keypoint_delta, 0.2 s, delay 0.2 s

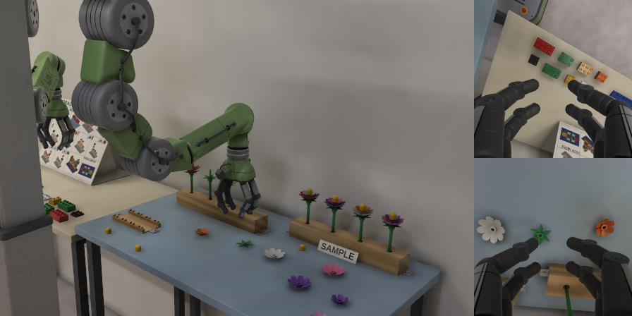R 7 570 1402, 0 100 1, -83 0 56, 36, tips 18 -26 147, 18 26 147, -18 25 146, -18 -25 146. L -583 477 1718, 0 100 0, -96 0 28, 36, tips 18 26 147, 18 -26 147, -18 -25 147, -18 26 147. Base. Camera 1453, 0 29 96, 100 -1 0

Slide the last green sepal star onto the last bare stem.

R507539466499501491500501507t500501500i500499500m500500499r500500500 L500500500t500500501i500500500m500500500r500500500 B500500500
